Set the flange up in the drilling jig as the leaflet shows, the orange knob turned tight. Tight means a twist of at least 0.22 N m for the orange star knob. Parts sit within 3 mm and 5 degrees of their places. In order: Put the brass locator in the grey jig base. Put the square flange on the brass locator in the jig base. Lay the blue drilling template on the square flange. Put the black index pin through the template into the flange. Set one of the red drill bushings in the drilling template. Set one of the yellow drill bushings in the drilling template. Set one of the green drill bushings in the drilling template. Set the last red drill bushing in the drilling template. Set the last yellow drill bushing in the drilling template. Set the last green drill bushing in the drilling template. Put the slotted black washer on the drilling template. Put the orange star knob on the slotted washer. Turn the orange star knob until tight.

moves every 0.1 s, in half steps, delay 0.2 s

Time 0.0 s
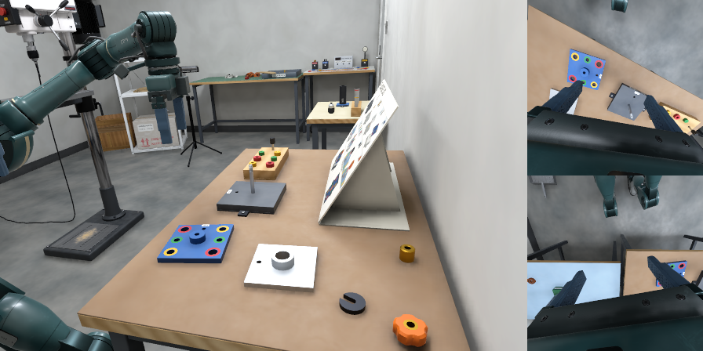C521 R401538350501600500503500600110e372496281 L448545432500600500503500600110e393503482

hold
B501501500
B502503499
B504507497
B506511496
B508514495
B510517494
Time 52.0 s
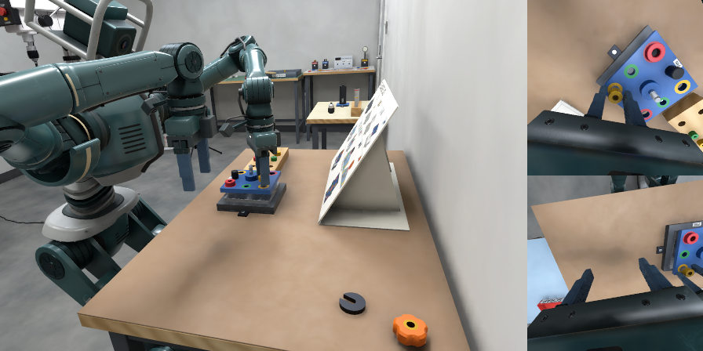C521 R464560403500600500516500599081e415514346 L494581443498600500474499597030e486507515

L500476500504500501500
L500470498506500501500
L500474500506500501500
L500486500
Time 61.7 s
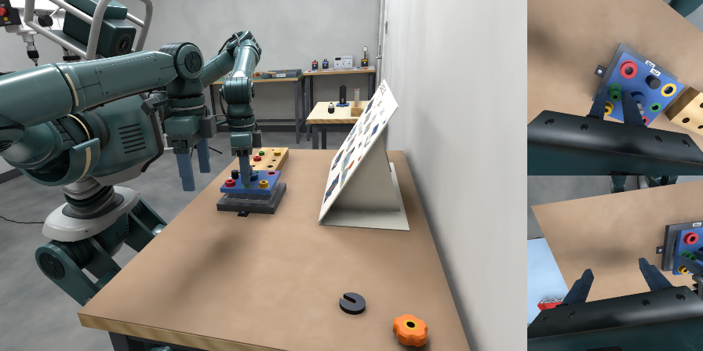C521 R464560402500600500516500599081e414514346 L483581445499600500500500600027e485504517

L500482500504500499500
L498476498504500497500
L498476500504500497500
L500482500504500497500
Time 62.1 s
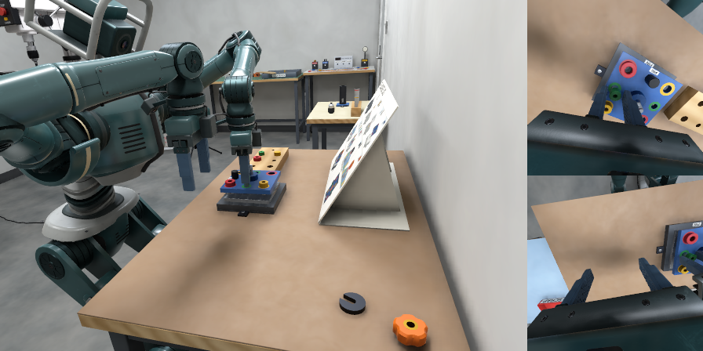C521 R464560403500600500516500599081e414514346 L483578445499600502500498600027e484503516

L500492500
hold
hold
L500500500500500500473
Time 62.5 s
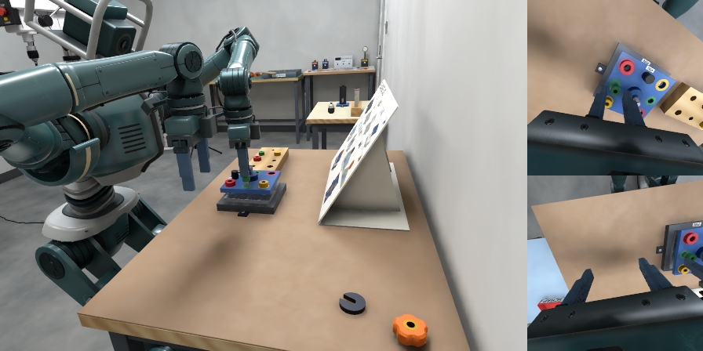C521 R464560402500600500516500599081e414514346 L483575445501600504500496600027e484501516

hold
hold
hold
hold
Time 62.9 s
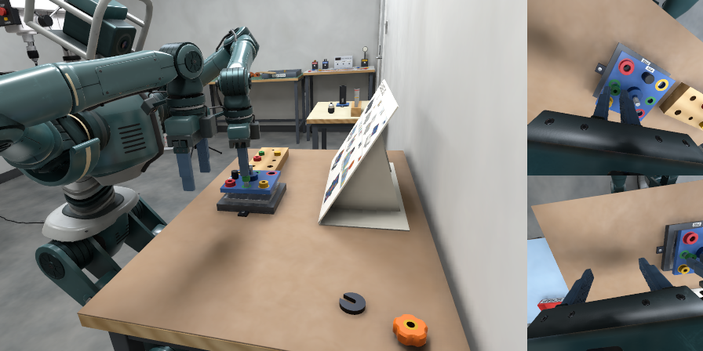C521 R464560403500600500516500599081e414514346 L483575445500600504500496600009e484501516

hold
L500506500
L500518500
L500526500
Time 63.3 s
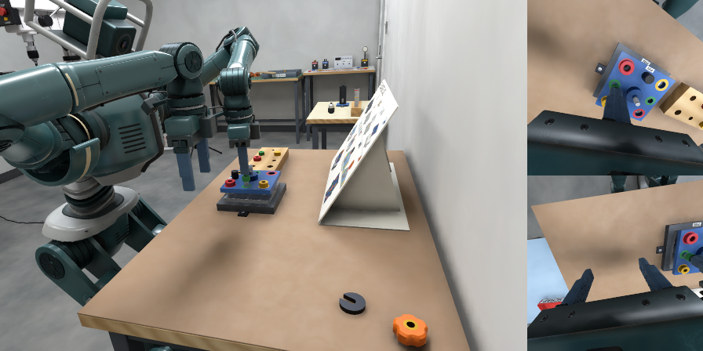C521 R464560403500600500516500599081e414514346 L483575445501600503500497600000e484502516

L500528500
L501536504
L501542504
L500538502
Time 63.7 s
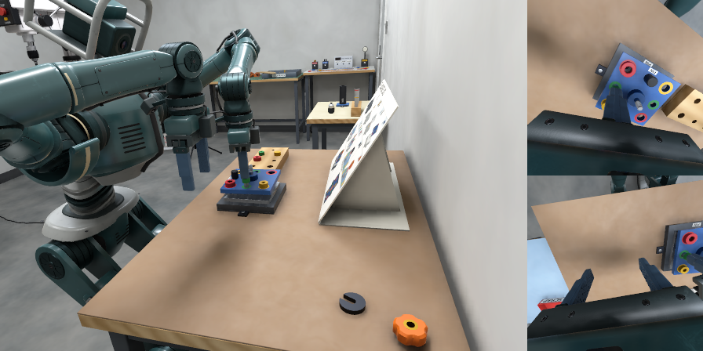C521 R463560403500600500516500599081e414514346 L483580445501600503500497600000e485503515

L500526502
hold
hold
L500504502e498498500
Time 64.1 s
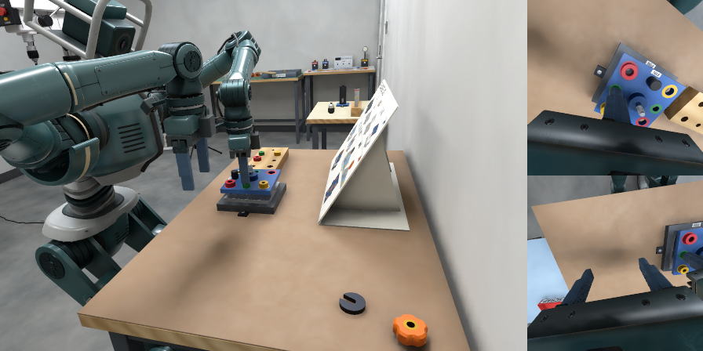C521 R463560403500600500516500599081e415514346 L483581445501600503500497600000e485504515

L501482504500500502510e493486507
L502448516500500502508
L502426530498500500510
L504442558
L506468584498500500511
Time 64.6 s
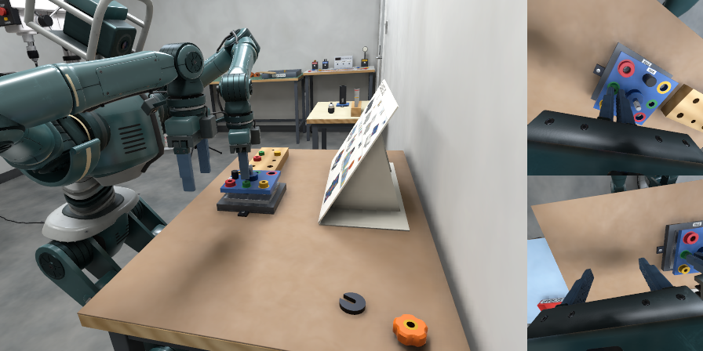C521 R464560402500600500516499599081e414514346 L483572448500600503500497600006e483500520

L508492596e488496599
L508510600500500500505e484506599
L508518598e483516597
L508520598500500500505e480524598
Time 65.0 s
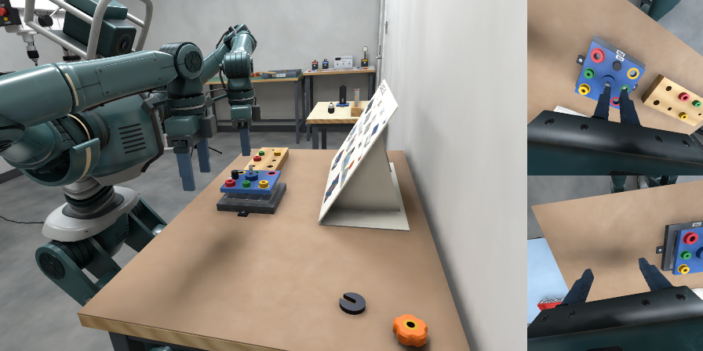C521 R464560403500600500516499599081e414514346 L485568466500600502500498600021e480499541

L508520600e474530599
L506522598500500500506e467536596
L506524600e459542595
L508524596500500500504e454546587
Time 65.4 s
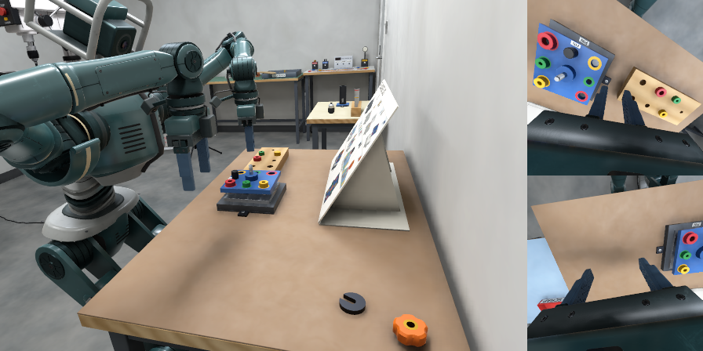C521 R464560402500600501516499599081e414514346 L486573488500600501501499600031e474506563

L509526592
L507528580
L503532552
L502534526
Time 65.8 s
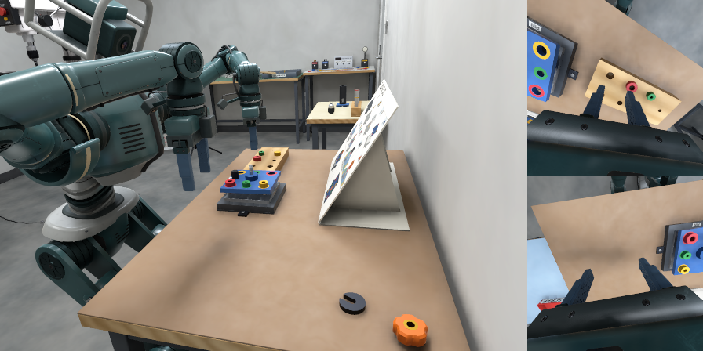C521 R464560403500600501516499599081e414514346 L488579510500600500501500600037e464518581

L501520510
L502506502500498500500
hold
L500500500500500500500
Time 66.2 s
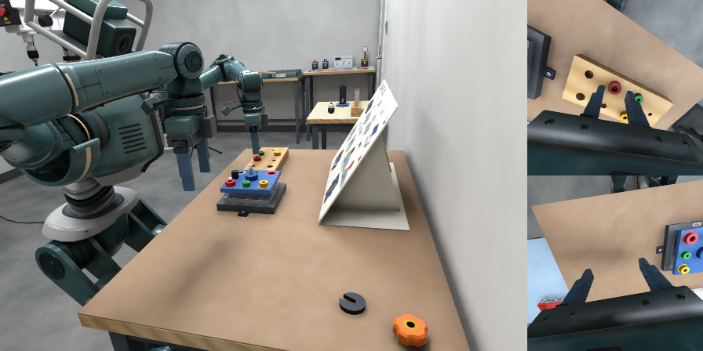C521 R464560403500600500516500599081e414514346 L488584514500600500500500600037e462521584

hold
hold
L500514498
L500526498
L500530500
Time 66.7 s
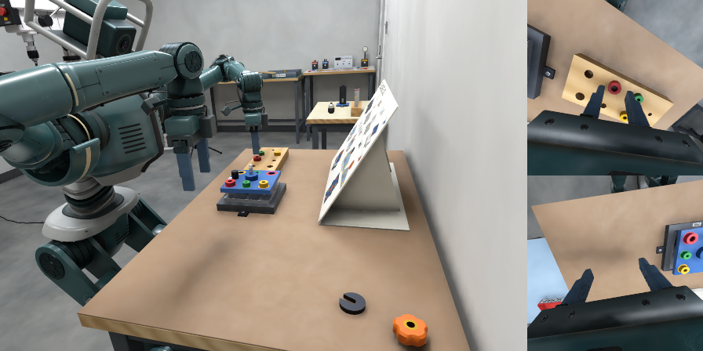C521 R464560403500600500516500599081e415514346 L488585514500600500500500600037e462521584

L500526500e504516501
L500516500e503516504
L500506500
hold
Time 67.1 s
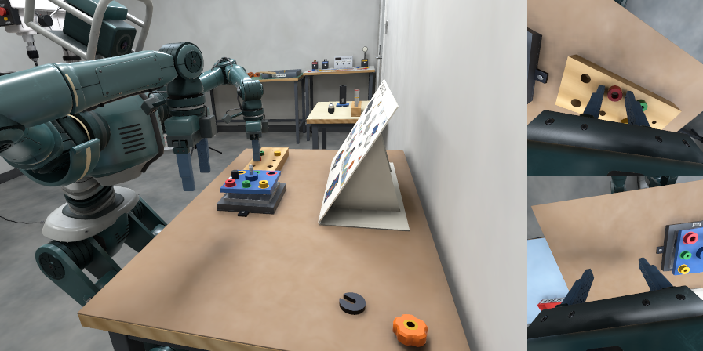C521 R464560403500600500516500599081e414514346 L488590514500600500500500600037e463524584

L500500500500500500463
hold
hold
hold
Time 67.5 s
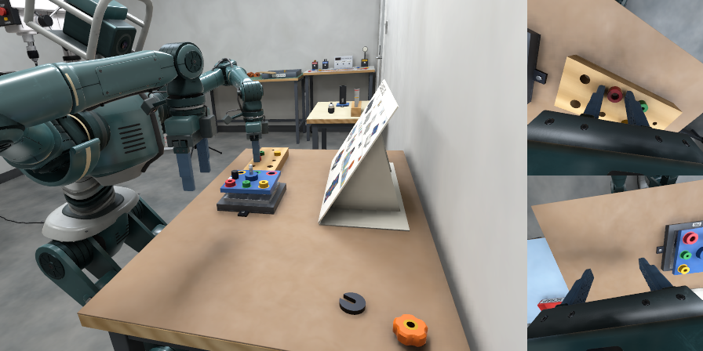C521 R464560403500600500516500599081e415514346 L488590514500600500500500600027e463525584

hold
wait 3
L500480500
L501458496
L505444475
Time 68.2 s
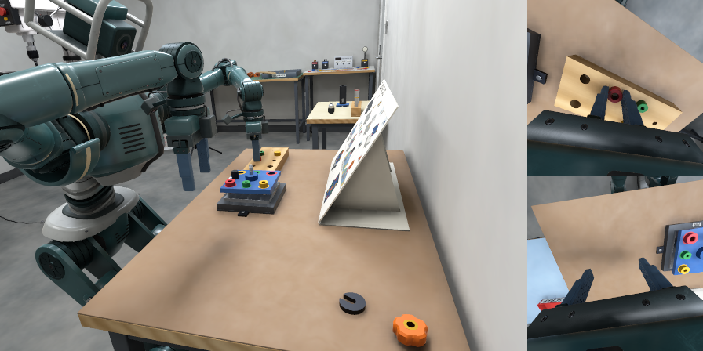C521 R464560403500600500516500599081e415514346 L488589514500600500500500600024e463524584

L509442452
L516454429e544446437
L520466412
L521474404
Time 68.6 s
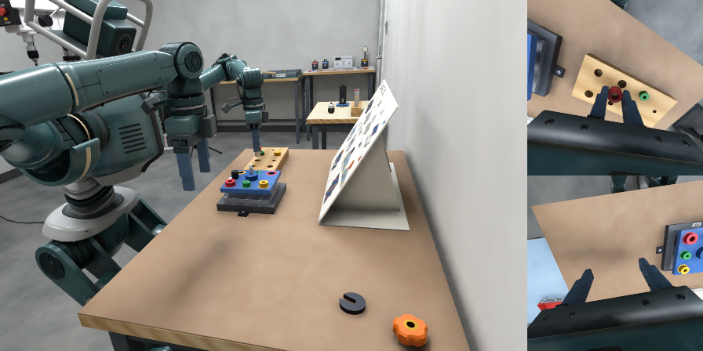C521 R464560403500600500516500599081e415514346 L489578506500600500500500600024e469516576

L520480402
L520482402e539470408
L521486404e533476406
L521494408e528486411
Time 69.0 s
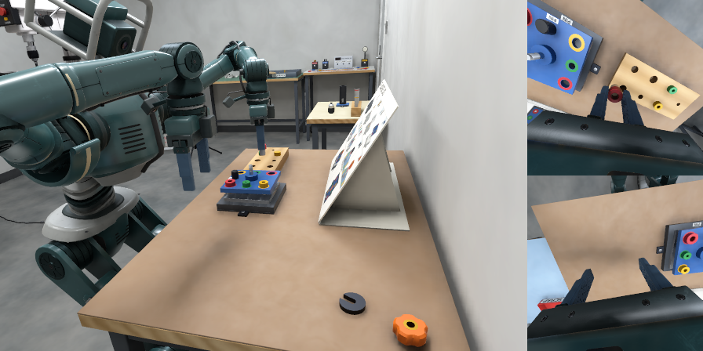C521 R464560403500600500516500599081e415514346 L495572482500600501500499600024e480508555

L519506419e523498422
L513520446e517508449
L507528475e511510476
L503520493
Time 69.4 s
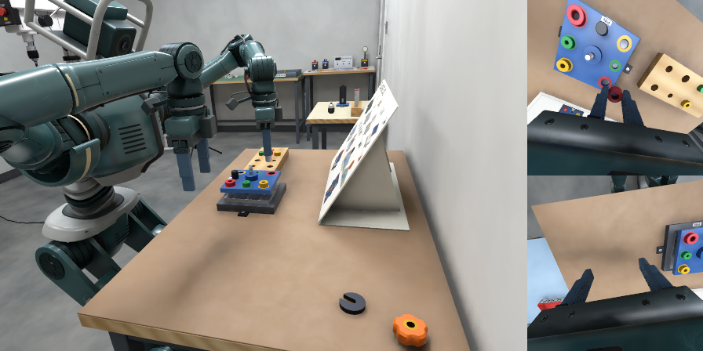C521 R464560402500600500516500599081e415514346 L498572466500600501500499600024e485506538

hold
hold
L500500502
hold
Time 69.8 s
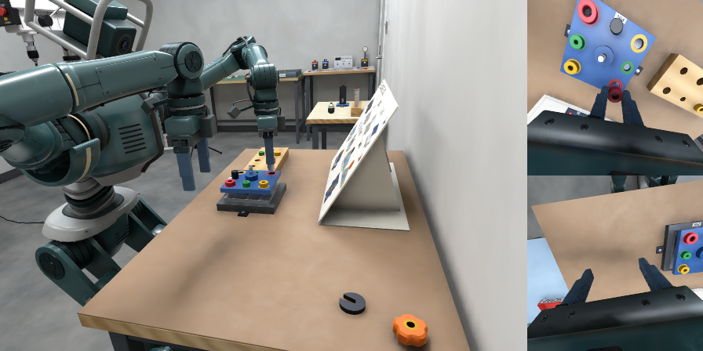C521 R464560403500600500516500599081e415514346 L499576464500600500500500600024e486507537

L500500500
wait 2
L500508500500500502500
L500516500501500504500
L502516500
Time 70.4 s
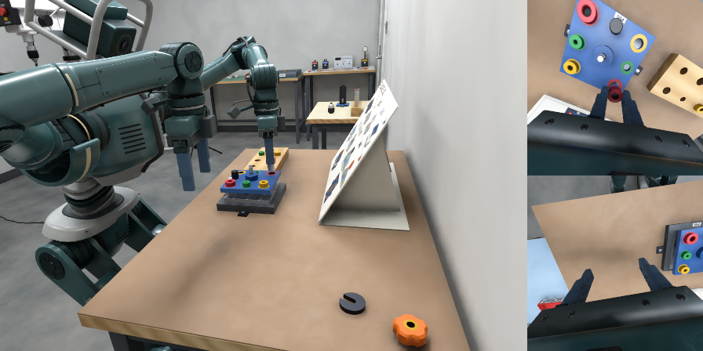C521 R464560403500600500516500599081e414514346 L499577464500600500500500600024e486508537

L502512500
L500512500
L498514500
L498514500
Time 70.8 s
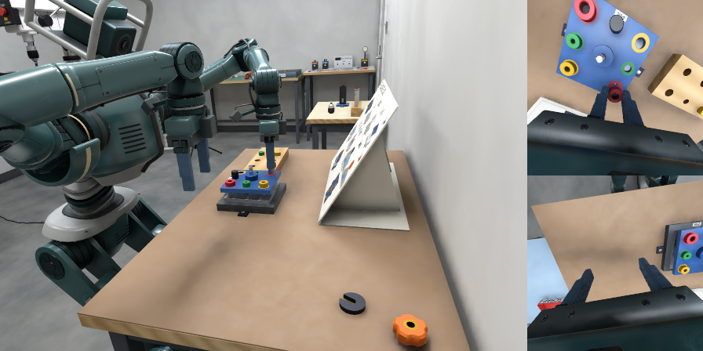C521 R464560403500600500516500599081e414514346 L499579464499600500500500600024e487509537

hold
hold
L500510500500500500510
L500510500500500500509
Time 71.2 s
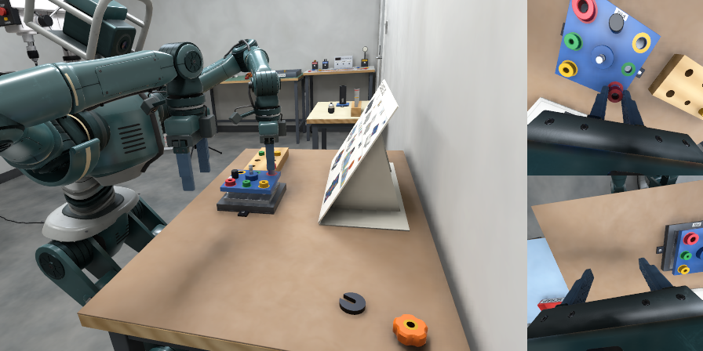C521 R464560403500600500516500599081e415514346 L499580464499600500500500600024e487510536

hold
hold
L500492502498500502500
L500482502
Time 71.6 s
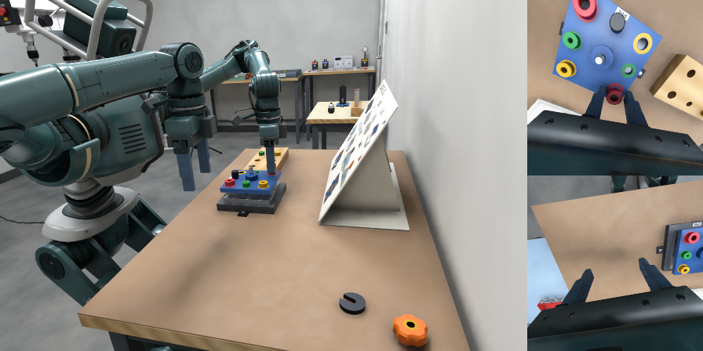C521 R464560402500600500516500599081e414514346 L499581464499600500500500600033e487510536

L500476500498500502500
L500474498499500504500
L500482500
L500492502498500500500
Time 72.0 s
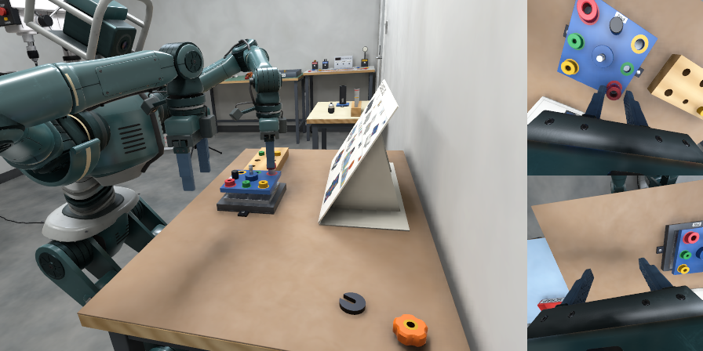C521 R464560403500600500516500599081e414514346 L499576464496600499500501600033e486509537

L500498500
hold
L500500500500500502467
hold
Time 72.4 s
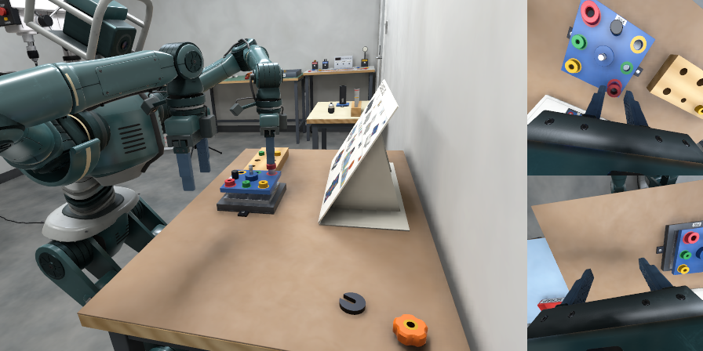C521 R464560403500600500516500599081e415514346 L499575464496600498500502600033e486509538

L500500500500500500500
hold
hold
hold
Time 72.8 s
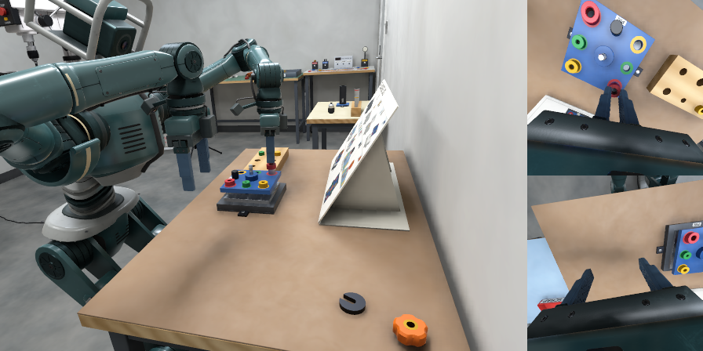C521 R464560403500600500516500599081e415514346 L499575464496600498500502600006e486509538

hold
hold
L500508500
L500520500
L500528500
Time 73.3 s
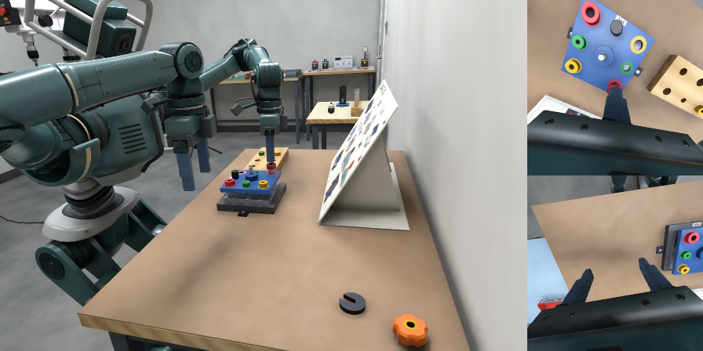C521 R464560403500600500516500599081e415514346 L499576464496600498500502600000e486509538

L500530500
L500536500
L498544500e505510495
L498540500
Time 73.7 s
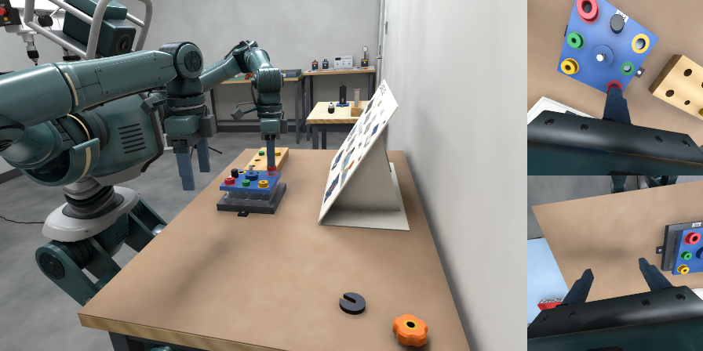C521 R463560403500600500516500599081e415514346 L499579464497600498500502600000e487511538

L498528502
hold
hold
L500504502
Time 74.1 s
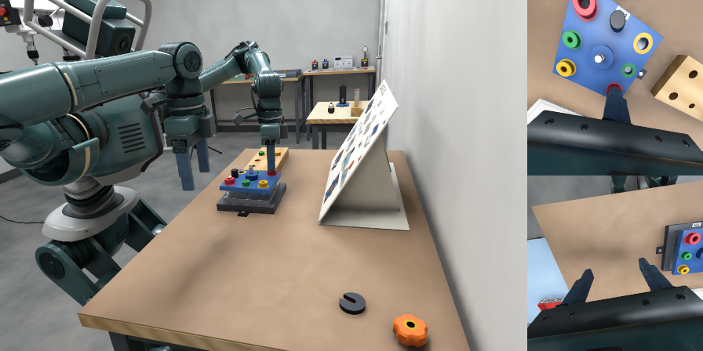C521 R463560403500600500516500599081e415514346 L499582464496600498500502600000e487511538

L499482508502500502510
L503466538502500500508
L506462572500500498512
L509478594500500498500
L511496606502500498513e465508592
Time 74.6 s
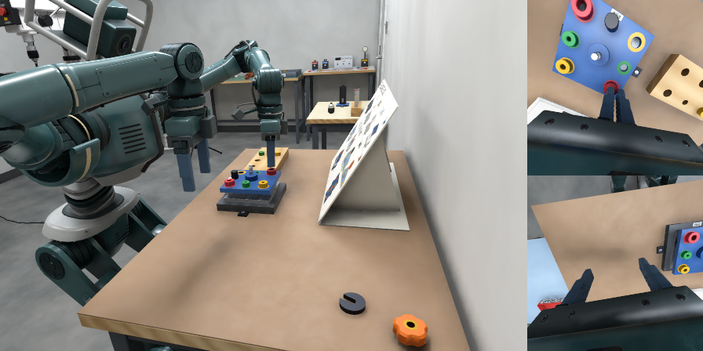C521 R464560402500600501516499599081e414514346 L500577470496600499500501600006e485510546

L511506609502500498500e459514593
L510508610502500498506e454524591
L509510608502500498500e452530586
L511512607502500498507e449538580
